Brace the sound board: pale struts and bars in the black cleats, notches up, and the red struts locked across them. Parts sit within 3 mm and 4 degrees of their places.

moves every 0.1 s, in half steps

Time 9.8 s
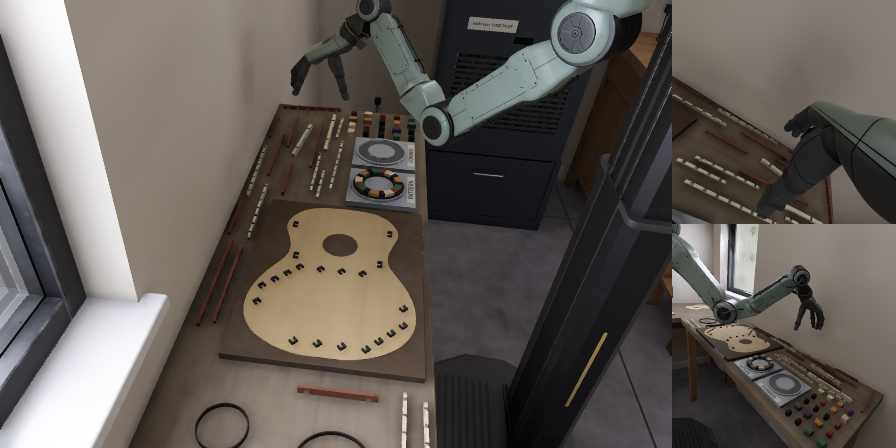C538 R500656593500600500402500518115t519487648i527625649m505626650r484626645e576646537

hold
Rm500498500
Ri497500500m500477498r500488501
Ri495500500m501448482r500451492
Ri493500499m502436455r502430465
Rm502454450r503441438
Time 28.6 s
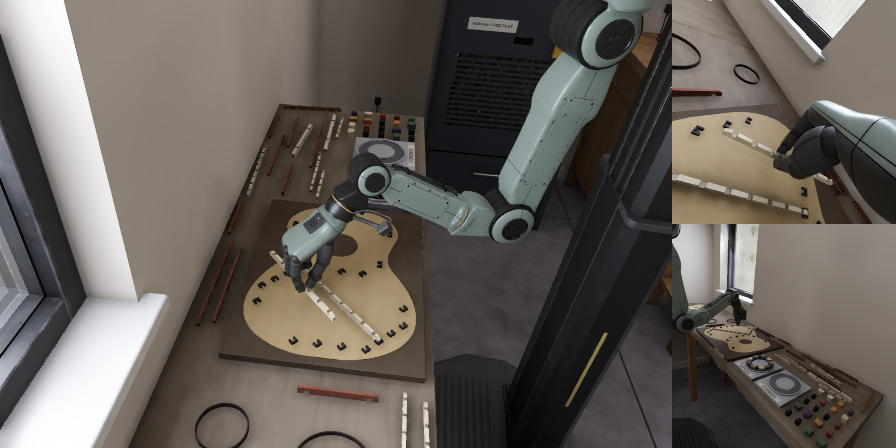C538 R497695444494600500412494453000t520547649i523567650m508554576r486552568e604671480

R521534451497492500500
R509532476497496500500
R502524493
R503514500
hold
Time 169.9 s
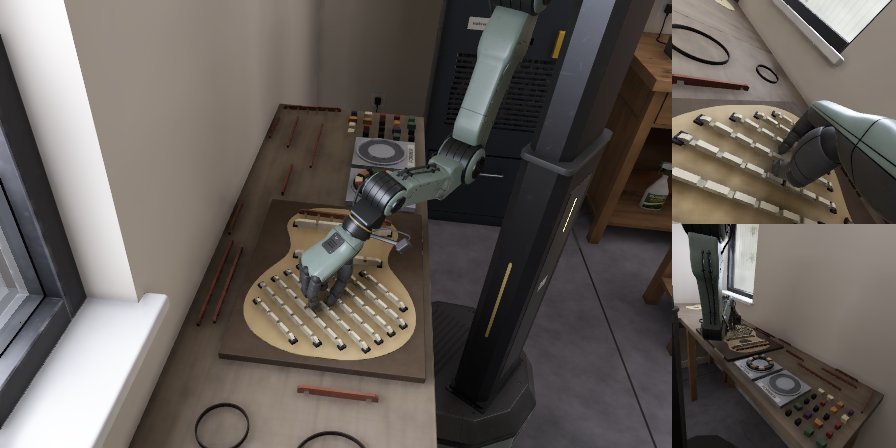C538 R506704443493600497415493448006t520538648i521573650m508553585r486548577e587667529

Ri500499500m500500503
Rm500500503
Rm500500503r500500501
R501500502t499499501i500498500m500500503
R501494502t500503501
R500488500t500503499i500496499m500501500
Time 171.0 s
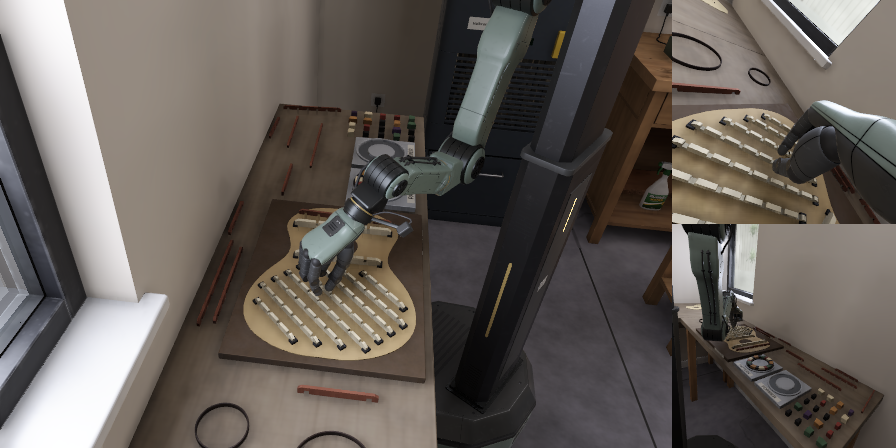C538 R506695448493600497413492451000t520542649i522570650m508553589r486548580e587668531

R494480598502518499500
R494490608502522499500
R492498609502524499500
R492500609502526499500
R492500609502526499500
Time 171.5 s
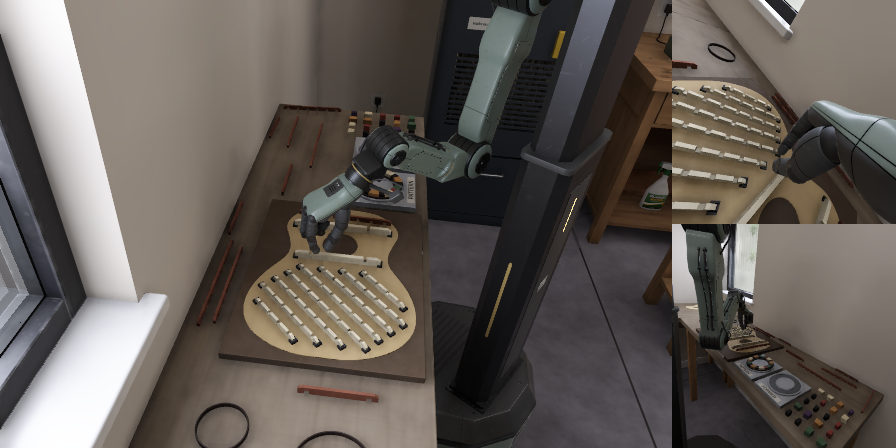C538 R504692477493600499405493470000t520542649i522571650m508553589r486548580e595671544

R492500609502528499500
R492502609502528499500
R491502607502530499500
R492500609502530499500
R492500609502532499500
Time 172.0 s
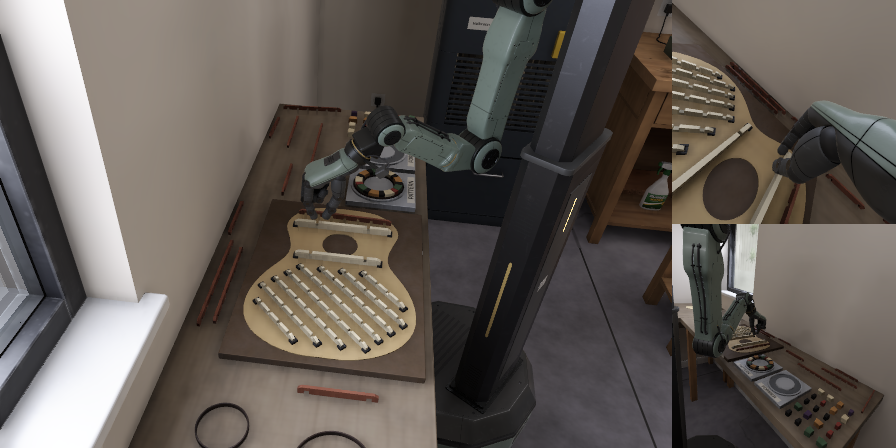C538 R503692507494600500400494496000t519542649i522571650m508553589r486548580e604672552

R492502609502532499500
R492502609502532499500
R492500609503534500500
R492500609503534500500
R492502609502534499500
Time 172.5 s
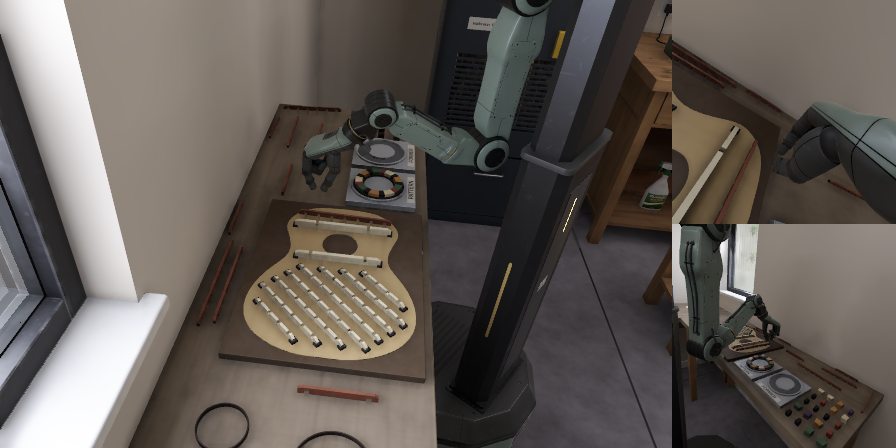C538 R501692537495600501404495527000t519542649i522571650m508553589r486548580e609672555

R491500607502534499500
R490500608502536499500
R490500608502536499500
R491500610502534499500
R492500609502534499500
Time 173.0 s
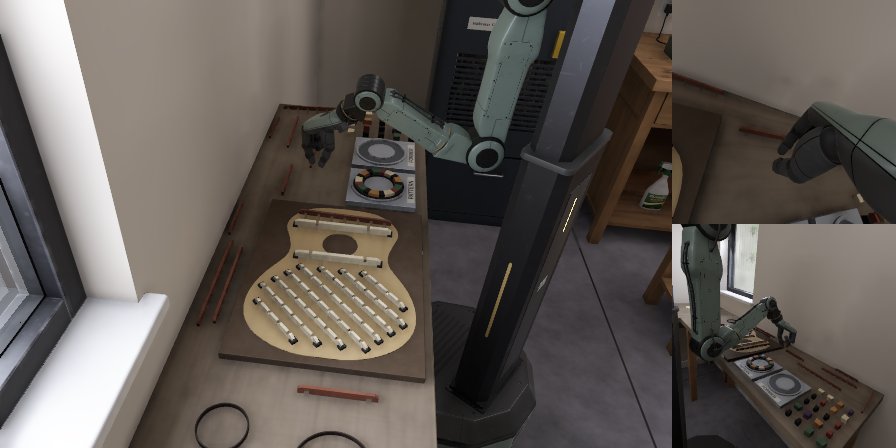C538 R499692567497600502417497556000t519542649i522571650m508553589r486548580e606673554

R492500609502536499500
R491500610503536500500
R491502610503534500500
R491500610500534500500
R491500610500534500500
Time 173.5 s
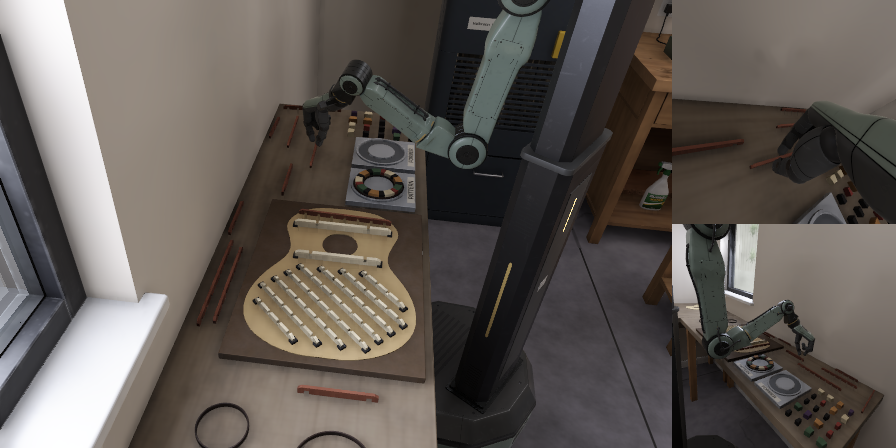C538 R498692597498600501440498580000t519542649i522571650m508553589r486548580e596672557

R491500610502532499500
R491500610502532499500
R491500610502532499500
R492500609503532500500
R492498609501530502500
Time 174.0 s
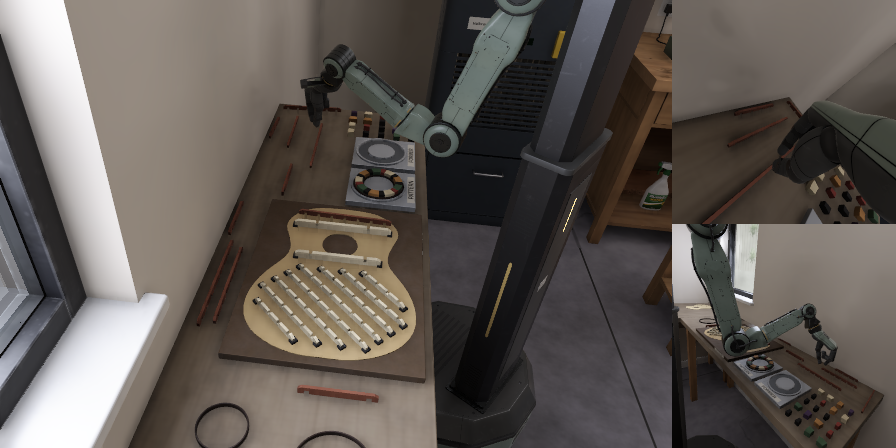C538 R496692627500600501467499594000t520542649i522571650m508553589r486548580e582669566

R491498610500528500500
R491498610500528500500
R491500610503528500500
R492502612503526500500
R491504610500524500500
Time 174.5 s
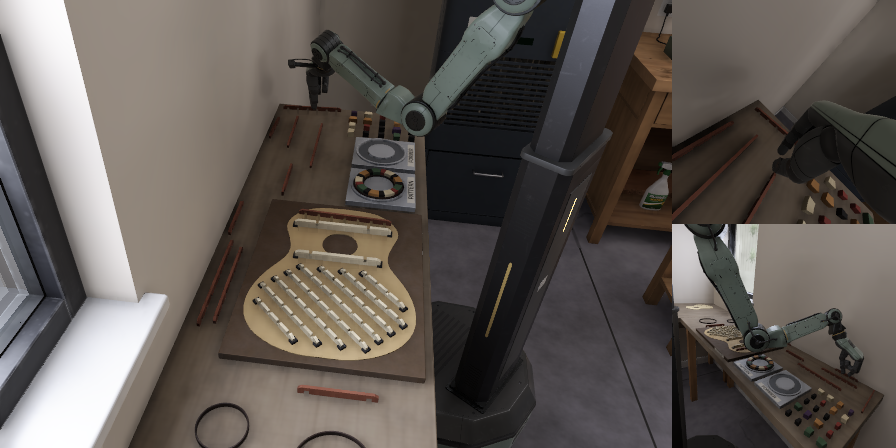C538 R494693657500600500492500600000t520542649i522571650m508553589r486548580e569661581

R492510609500524500500
R492520604503522500500
R492530589503518500500
R494536568501514502500
R496536538
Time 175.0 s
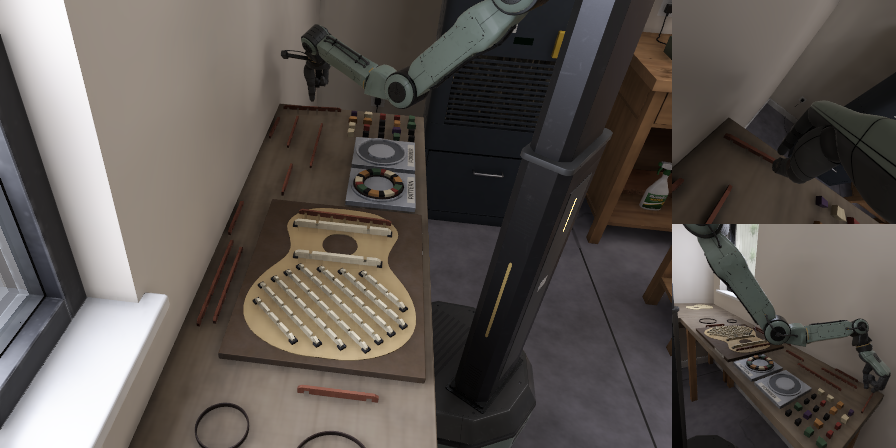C538 R493699683500600499511501599000t520542649i522571650m508553589r486548580e559650596

R499530516503502500500
R500518503
hold
hold
hold
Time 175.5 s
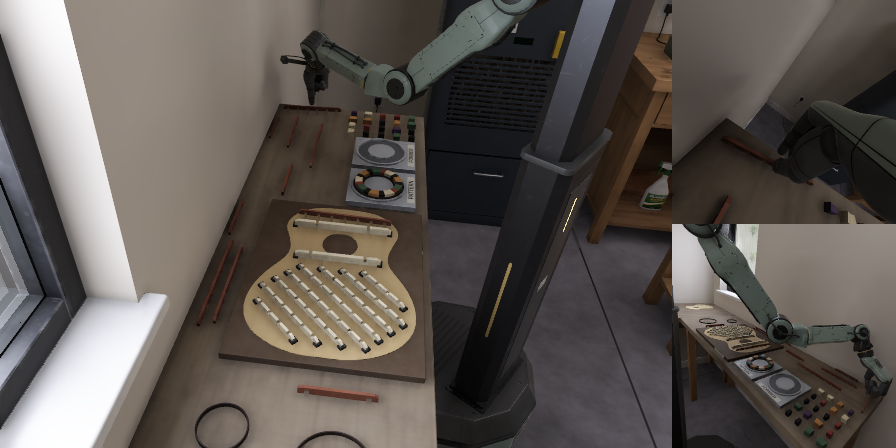C538 R493703685500600500512500599000t520542649i522571650m508553589r486548580e558649597

hold
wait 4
R504512499500502500500
R507524500500504500500
R506526501
R501520502
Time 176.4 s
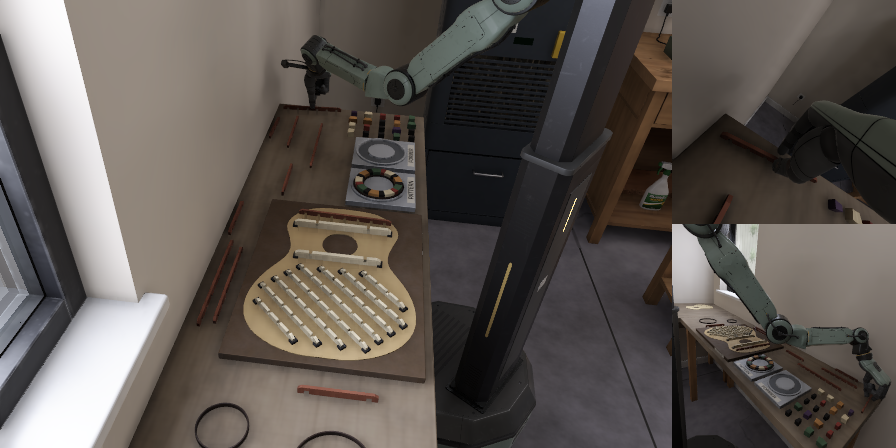C538 R494707685500600500513500599000t520542649i522571650m508553589r486548580e559649597

R500518500
R500514500
hold
hold
Rt500503500i500498500
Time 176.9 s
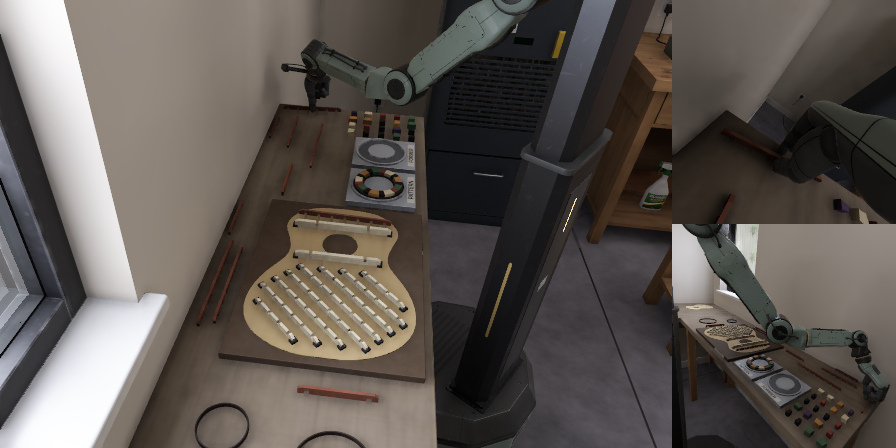C538 R494710685500600500514500599000t519542649i522570650m508553589r486548580e558649597

Rt500506500i500495500
Ri500495500
Rt500506500i501493500
Rt500503499i501496499
Rt501507497i502492497m500500497r500500497
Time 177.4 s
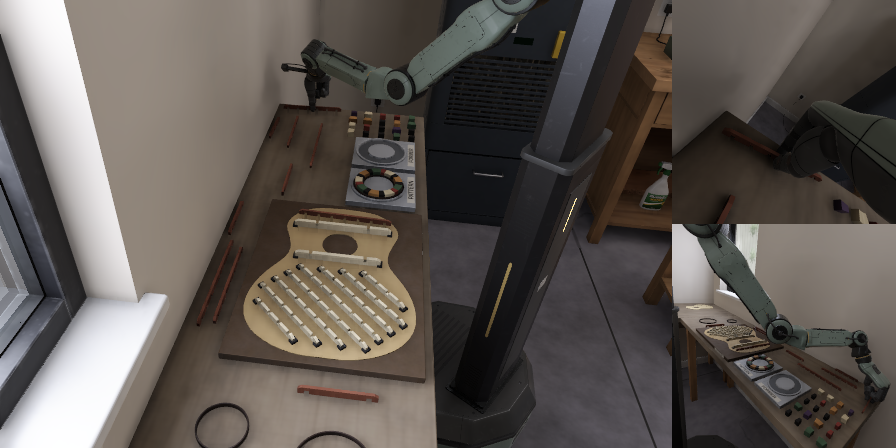C538 R494710685500600501514499599000t519546650i522568652m508553589r486548580e558649597

Rt501508496i501491496m500500496r500500496
R499502498t501510497i501490497
R499500498m500500496r500500496
R500494500m500500496
R500488500m500500496r500500497
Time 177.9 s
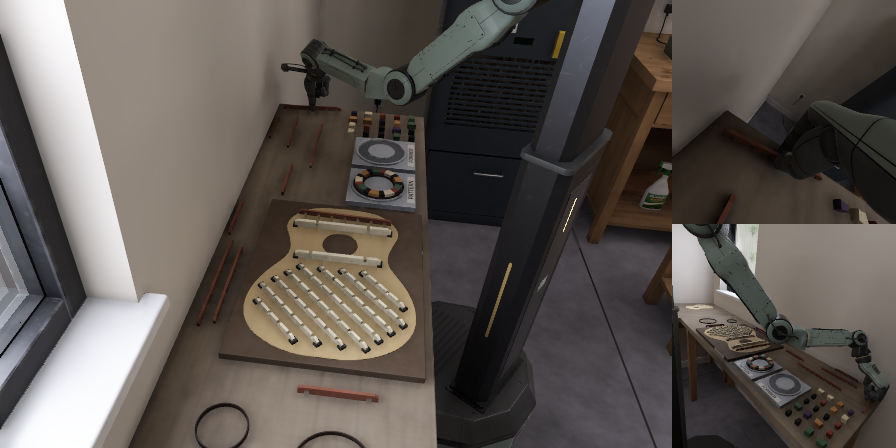C538 R493709685500600500513500599000t519547649i522567651m508553583r486548574e558649597

R500478500m500500496r500501497
R502470496
R504458479500492500500m500500496r500501497
R507452457500484500500
R509454436500478500500m500501497r500501497
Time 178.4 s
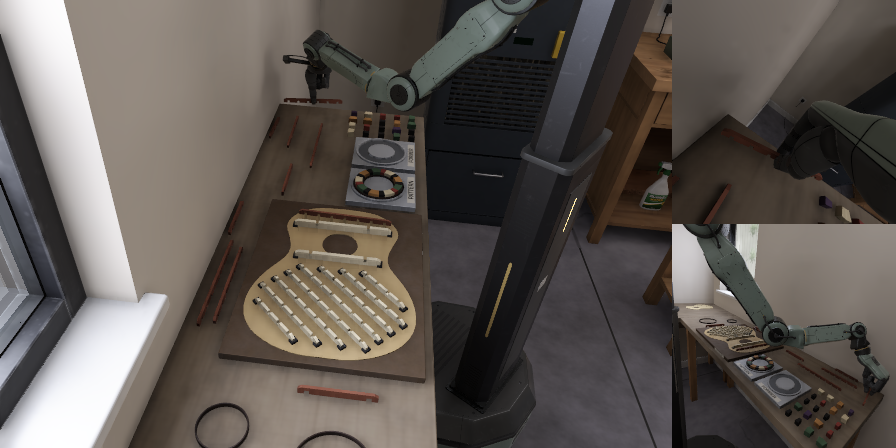C538 R494700680500600501508499600000t519547649i522567651m508553578r486550570e562653593

R511460422500474500500
R512472410500470500500
R515484401499466498500r500502499
R515492398499464498500
R515496401500462500500
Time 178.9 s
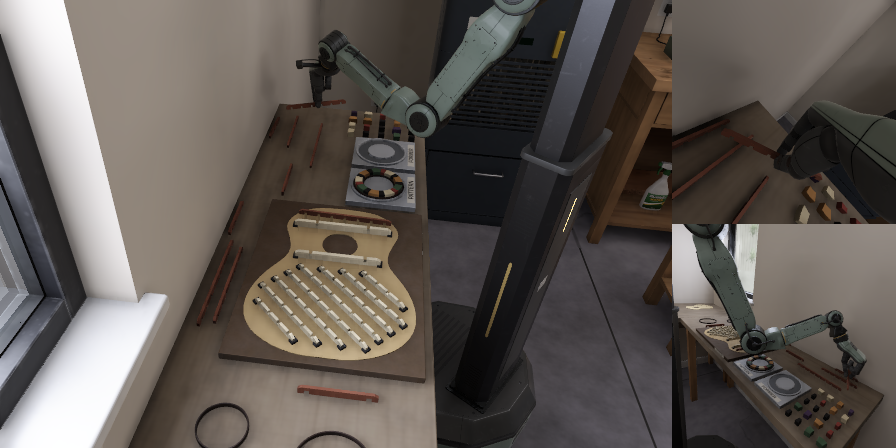C538 R498693655500600502478498598000t519547649i522567651m508554576r486552567e575664578

R513500405497462500500
R514502409497464500500
R513502412498462501500
R512502413498462501500
R511500416499462498500
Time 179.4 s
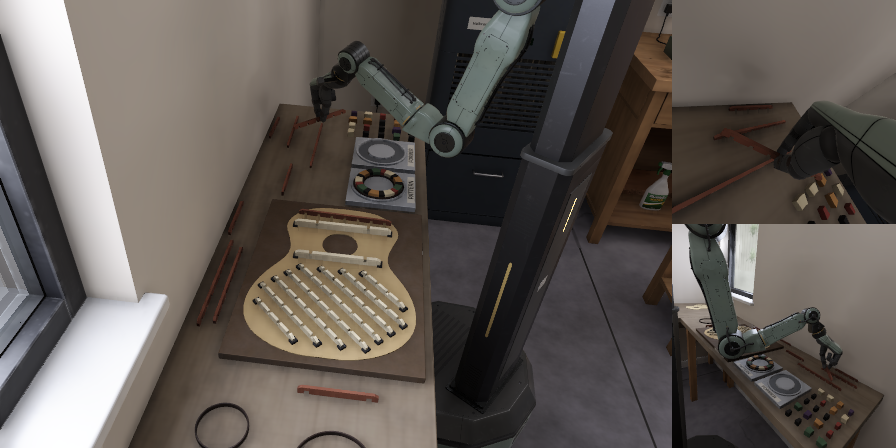C538 R501693630499600502445498584000t519547649i522567651m508554576r486552567e590670565

R513500418499462498500
R511502419498464501500
R512502420498464501500
R511502422498462501500
R512500423498462501500
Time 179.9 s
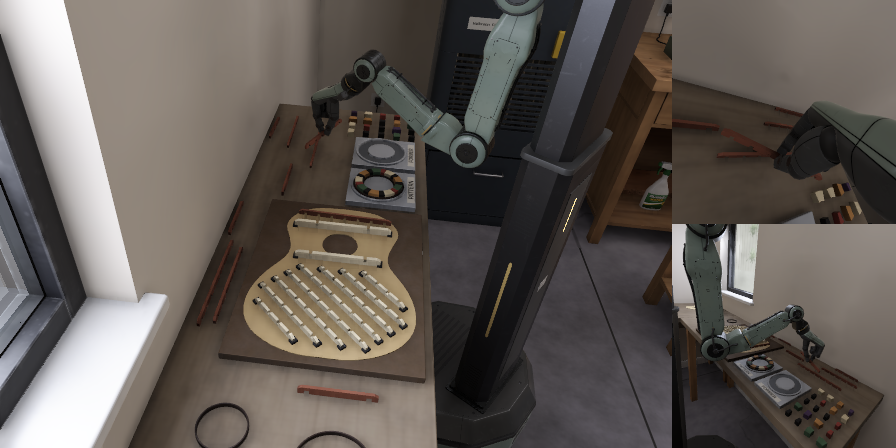C538 R504693608498600502420497560000t519547649i522567651m508554576r486552567e602672557

R510500424498462501500
R509500426498462501500
R511502426497464500500
R511502426499464498500
R510500427498462501500
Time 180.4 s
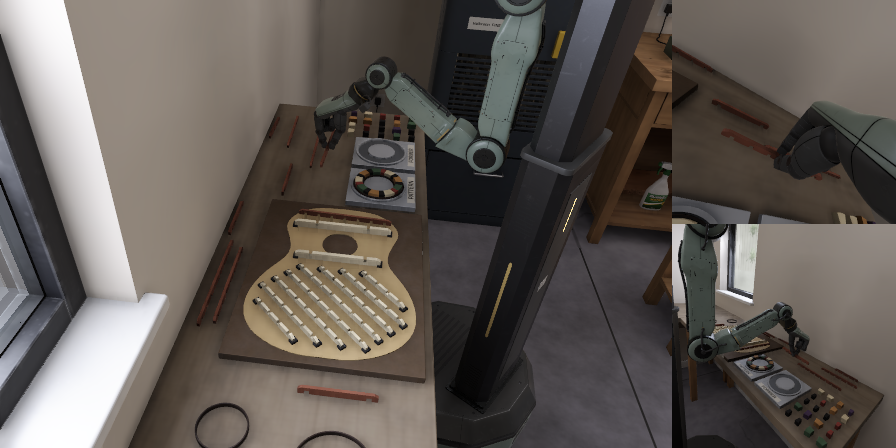C538 R507693587498600501404497528000t519547649i522567651m508554576r486552567e611672553

R510500427498462501500
R510500427498462501500
R511502429497462500500
R509502430497464500500
R508500428498464501500
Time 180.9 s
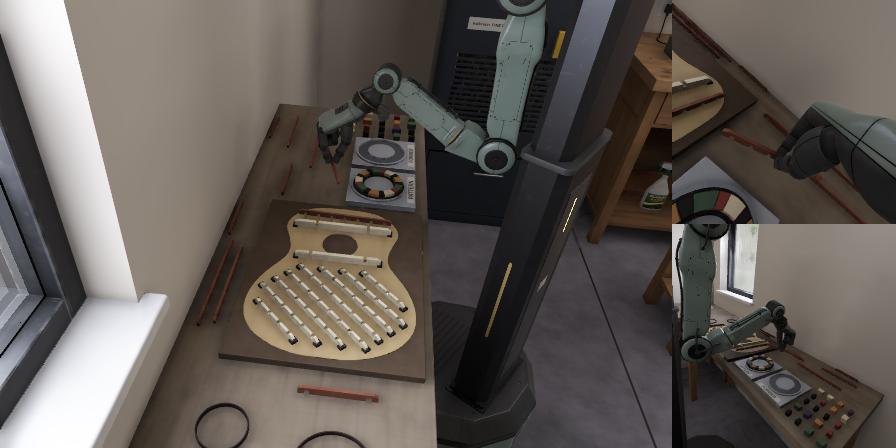C538 R510693567497600500400497493000t519547649i522567651m508554576r486552567e617672551

R510500427498462501500
R511500429497462500500
R509502430497462500500
R509502430497462500500t503509498
R511500429497464500500
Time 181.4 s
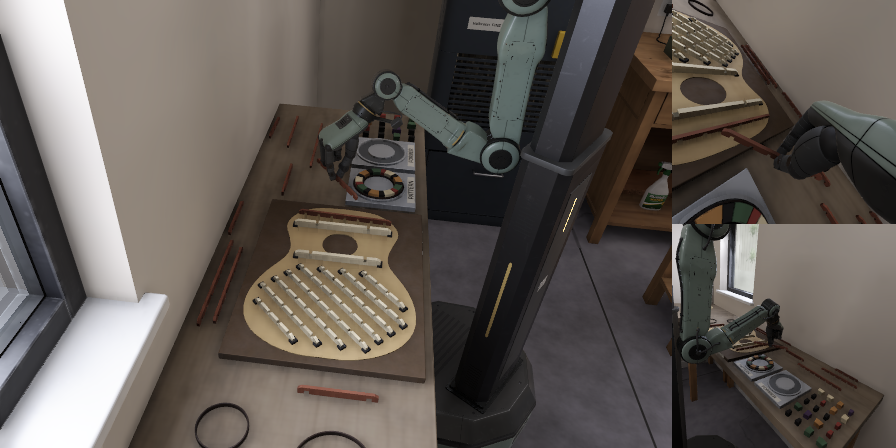C538 R513693547497600499409497458000t519547649i522567651m508554576r486552567e618672552

R510500427498464501500
R510500427498462501500
R510500427497462500500
R509500426497462500500
R509502426497462500500
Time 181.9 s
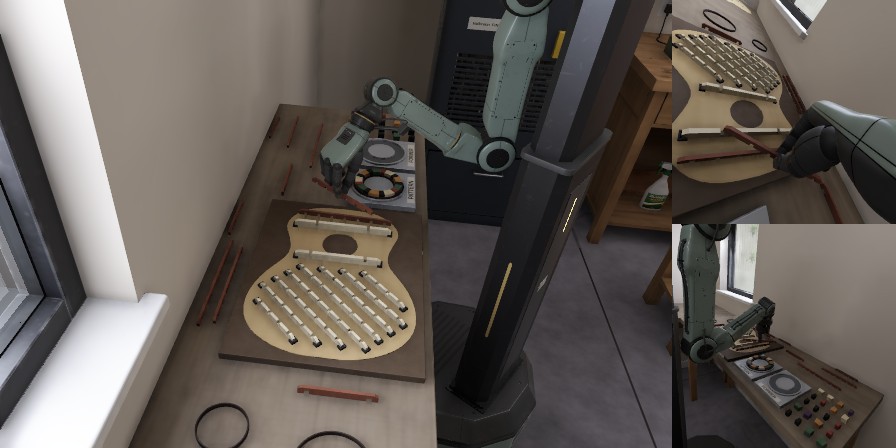C538 R516693527497600498429496429000t520547650i522567651m508554576r486552567e614672554

R510502424497464500500
R510500424499464498500
R510500424499462498500t501509497
R511500422497462500500
R511500422497464500500
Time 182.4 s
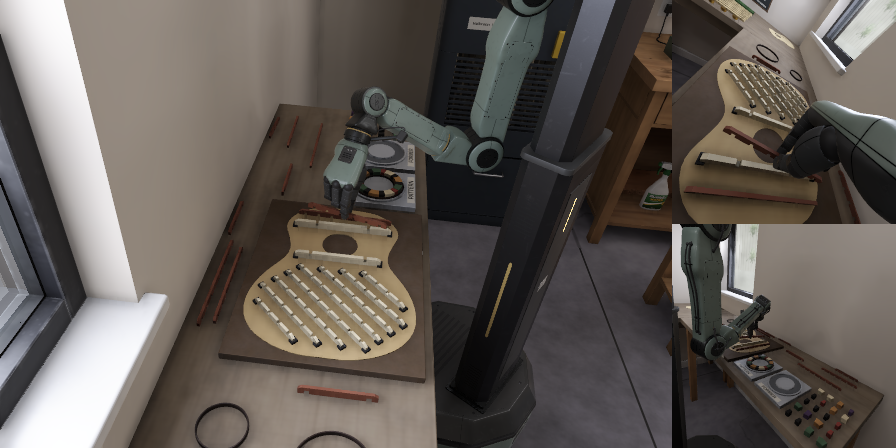C538 R519693506498600497458496409000t520547649i522567651m508554576r486552567e604672554

R511500419497464500500
R510500417497464500500
R510500417497462500500
R510500414499462498500
R512500410499464498500
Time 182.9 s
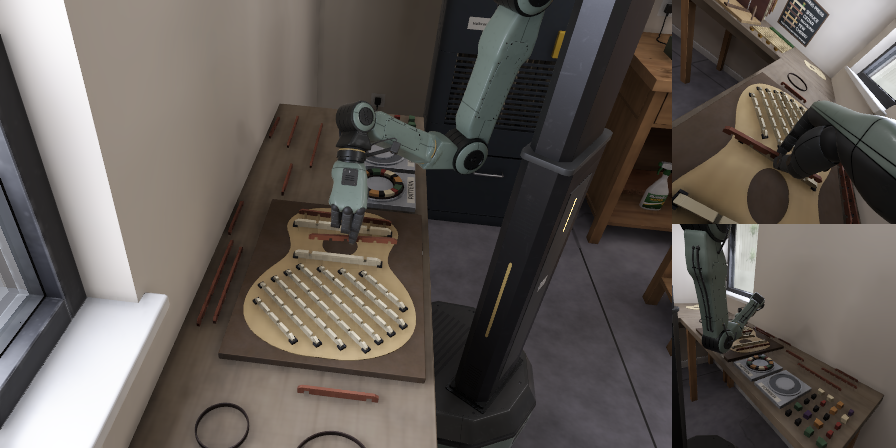C538 R522693483500600496493496400000t520547649i522567651m508554576r486552567e592671547

R513500408497464500500
R514500406497464500500
R513498402497464500500
R514500399497462500500
R514502396499464498500
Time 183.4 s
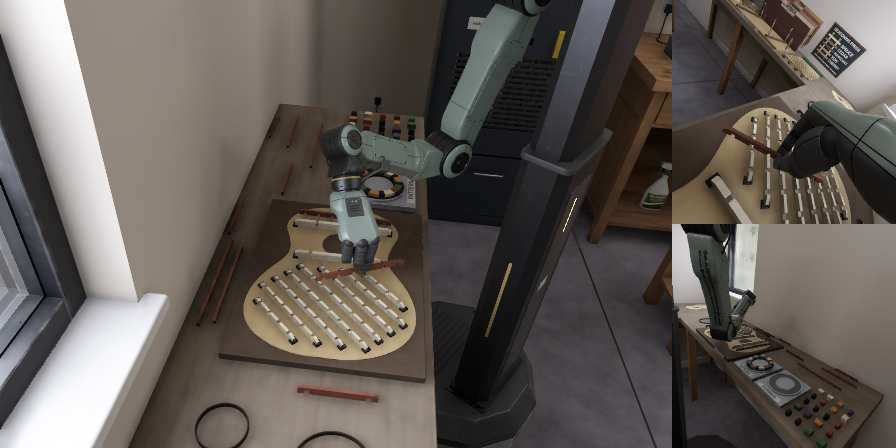C538 R525693457501600495528495404000t520547649i522567651m508554576r486552567e578666534

R514506393499466498500
R513514405497472500500
R512524423497478500500
R507528450497486500500
R501528479497494500500
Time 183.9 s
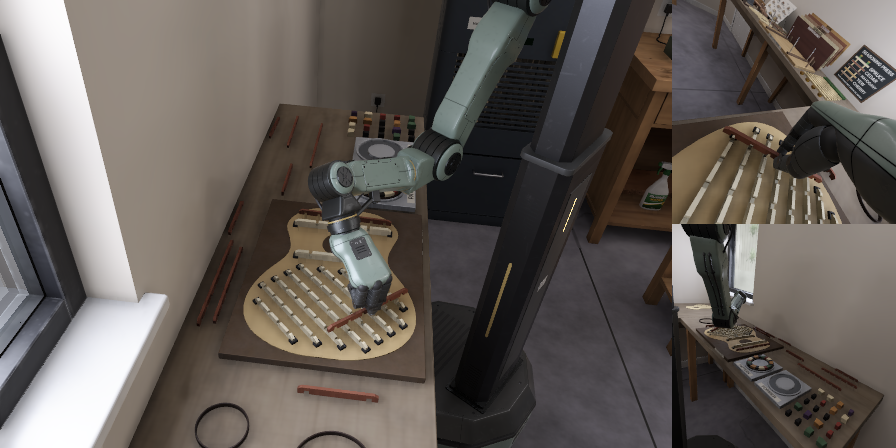C538 R528698434504600496550495414000t520547649i522567651m508554576r486552567e569658518

R499520496
R500508500
R500500500500500500500
hold
hold
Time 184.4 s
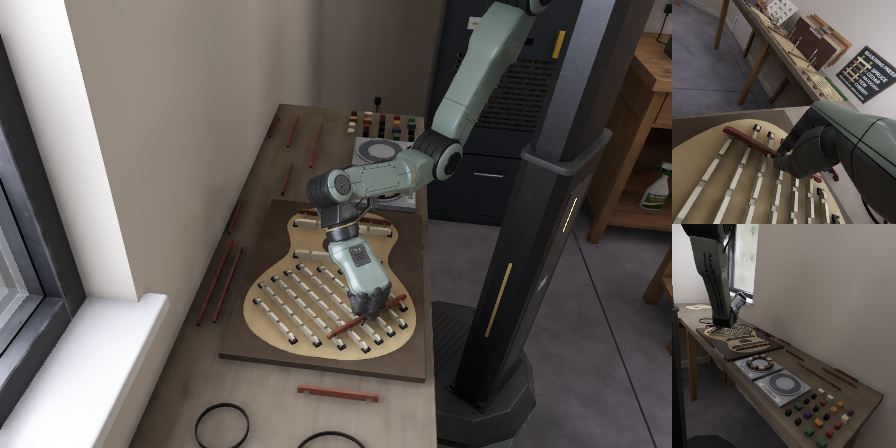C538 R528701434504600495551494414000t520547649i522567651m508554576r486552567e568658518

R501500502498498501500
R501500502498494501500
R501498502500494500500
R503498500500496500500
R502504499
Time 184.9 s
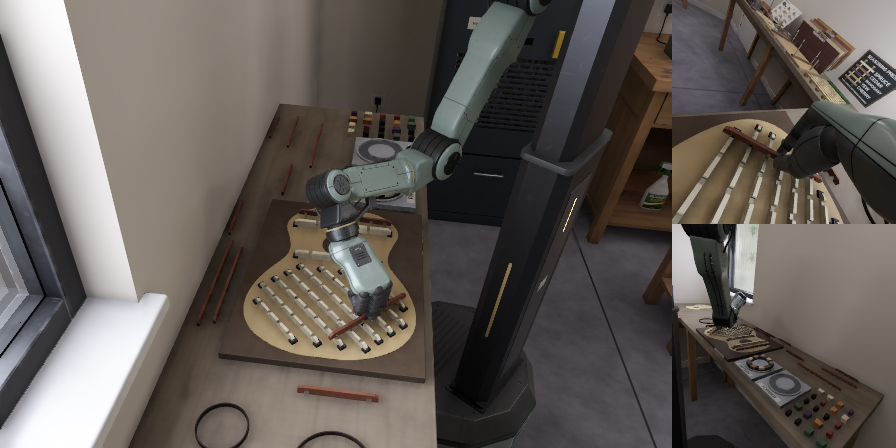C538 R529701434503600495554494416000t520547649i522567651m508554576r486552567e568657518

R500510500
R500510500
R502508499
R503508498
R502508499
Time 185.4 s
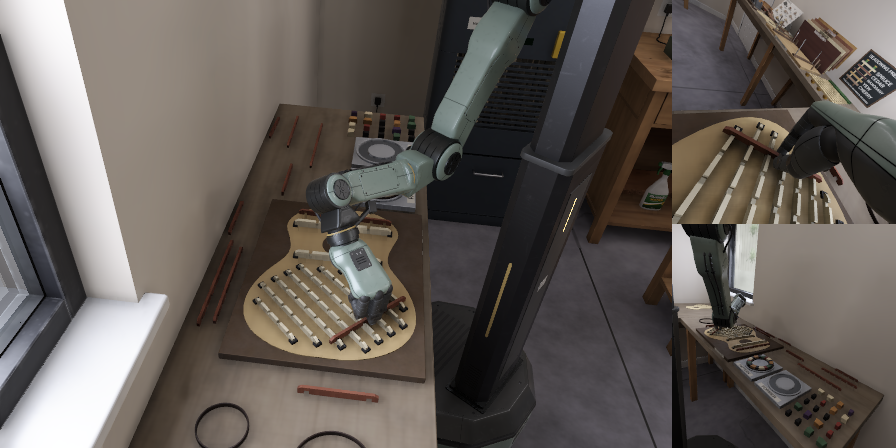C538 R529703433503600495554494416000t520547649i522567651m508554576r486552567e568658518

R500508500
R500508500
hold
hold
Rt500506498i501493498
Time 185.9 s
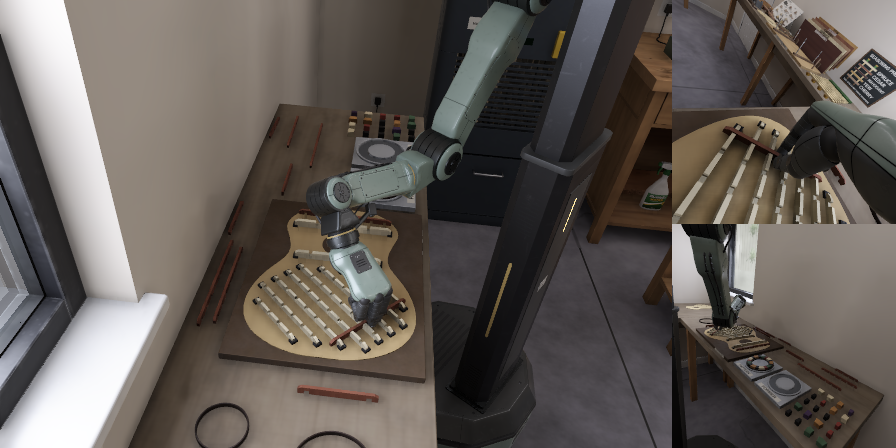C538 R529705433503600495554494416000t520547649i522567651m508554576r486552567e569658518

Rt500501500i500498500
Rt500499500i500501500
hold
Rt500499500
Rt500498500i500501500
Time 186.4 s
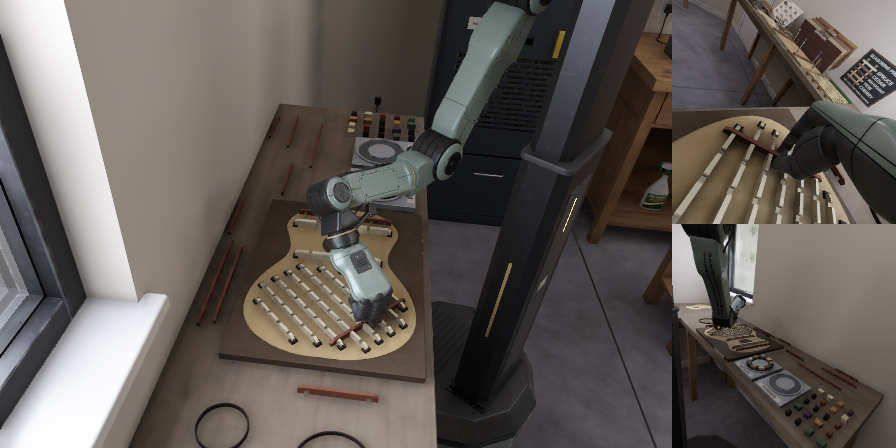C538 R529705433503600495554494416000t520546649i522569651m508554576r486552567e569658518

Rt500495500i499504500
Rt500492500i499506499m500498504r500498504
Rt500492500i499504499m500497505r500497508
Rt500493500i500501500m500499508r500497509
Ri500499500r500498507
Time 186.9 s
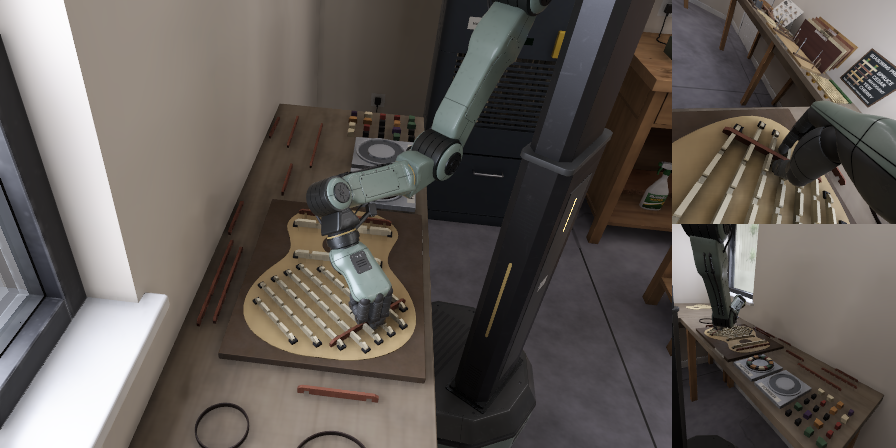C538 R529705433503600495554494416004t520539648i521573651m508552583r486549576e569658518

Rm500500504r500499505
Rm500500503r500500503
Rm500500503
Rm500500503
Rt500500501i500499500m500501503
R500494500t500499500i500498499
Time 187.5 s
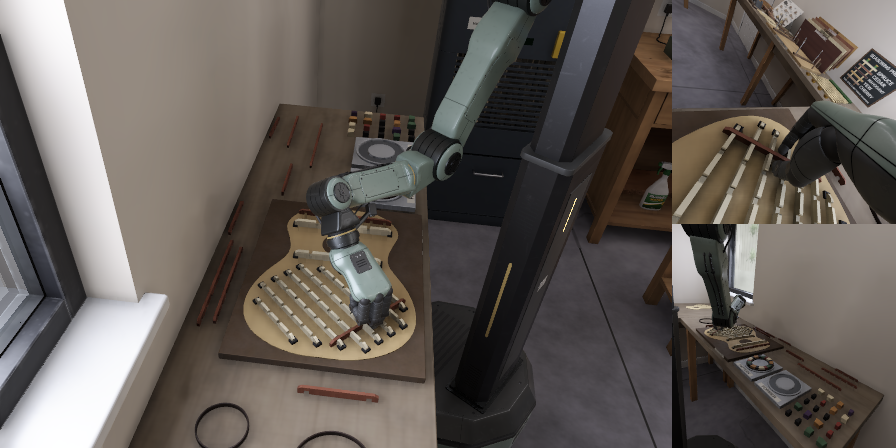C538 R529704433503600495554494416004t520539649i521572650m508552589r486548579e569658518

R500486500t500504499i501494498m500501500r500500499
R500478500t501509498i502491498m500500496r500500496
R499470508t500499501i500503501m500500499r500500499
R497460530500506500500t500500501i499504501m500500502r500500502
R497458555501512502500t500498501i499505501
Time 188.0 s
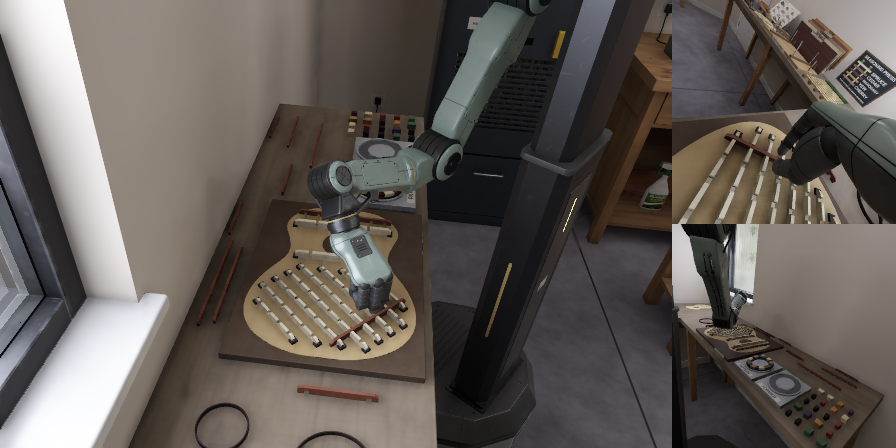C538 R529696438503600494551494414001t520541649i522570650m508553589r486548579e569658519

R495470582501518502500t500501500
R492482602503524500500
R492492609503528500500
R492500609504530499500
R491502610504532499500
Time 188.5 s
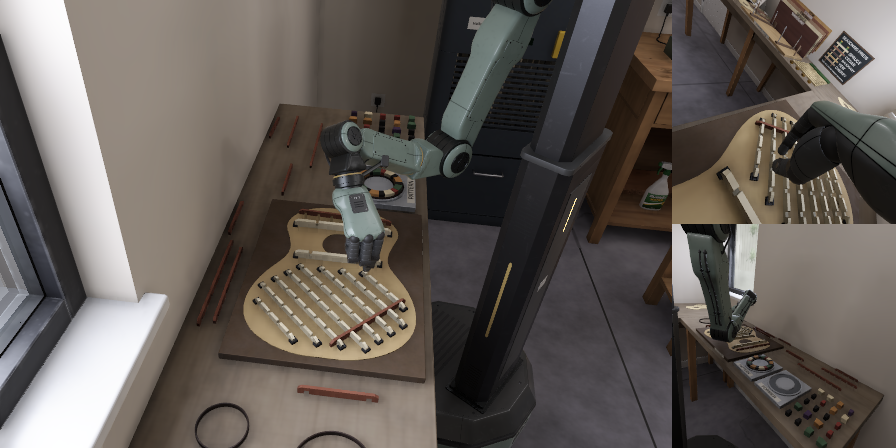C538 R527693466501600495529495404000t520542649i522570650m508553590r486549580e580667536

R491502610504534499500
R490502608504534499500
R491502610504534499500
R491502610506532501500
R490502608506530501500
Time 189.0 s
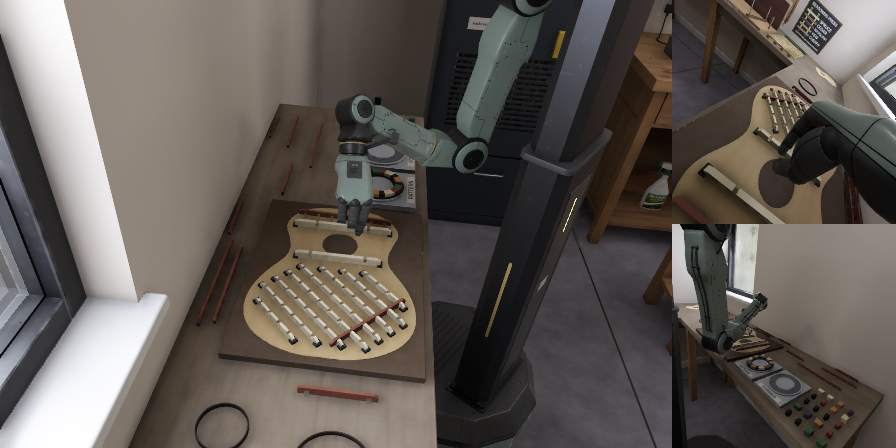C538 R524693496500600498497498400000t520542649i522570650m508553590r486549580e594672550

R491504607504528499500
R492508604504526499500
R492514592504522499500
R493520570503514500500
R496526538503508500500
